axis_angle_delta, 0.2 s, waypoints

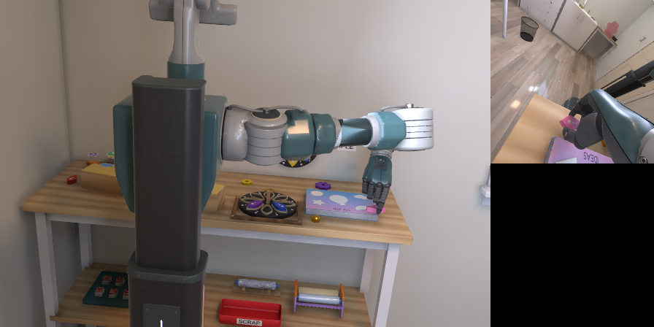R 378 -493 59, 0 1 -100, -99 17 0, 12, tips 15 28 124, 15 65 125, 7 45 64, -10 41 58, -21 41 52. Base. Camera -934 -203 639, 94 7 -34, 9 -99 5

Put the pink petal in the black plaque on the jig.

position: 2.5 6.2 1.0; rotation: 0.05 0.02 1.00 17.6; gripper: 0.0; thumb: 0.0 0.8 -0.1; index: 0.1 -0.8 -0.2; middle: 0.0 0.0 0.0; ring: 0.0 0.0 0.0; little: 0.1 -0.1 0.0
base: 0.0 0.0 0.0
